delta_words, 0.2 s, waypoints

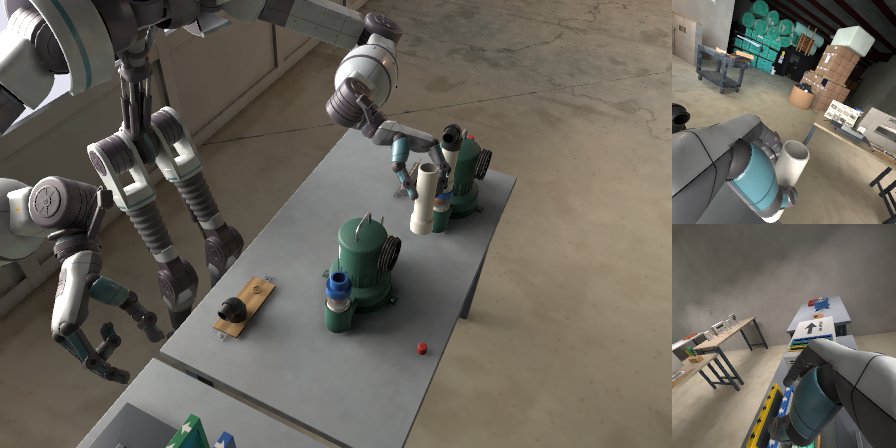R -288 706 447, 70 64 -31, -42 1 -91, 35, tips 21 20 153, 22 96 155, 9 55 93. L 201 762 888, 21 60 -77, -96 0 -26, 33, tips 22 -30 153, 33 -83 154, 9 -84 154. Base. Camera 1125, 1 70 72, 100 -1 0

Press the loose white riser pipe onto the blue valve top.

R right 0 open 1t500500500m500499500 L left 38 up 31 near 17 cw 2 close 15t504455482i497522492m499523491
